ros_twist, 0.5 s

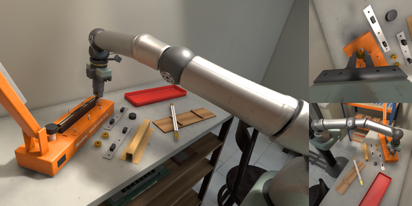R 778 93 102, 4 1 -100, -100 -5 -4, 24. Base. Camera 107 484 465, 59 -67 -45, -70 -71 13

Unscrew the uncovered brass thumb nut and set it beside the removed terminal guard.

twist: {linear: {x: 0.000, y: 0.000, z: 0.000}, angular: {x: -0.10, y: -0.02, z: 2.17}}
gripper: {position: 0.000}
cmd_vel: {linear: {x: 0.000, y: 0.000}, angular: {z: 0.000}}
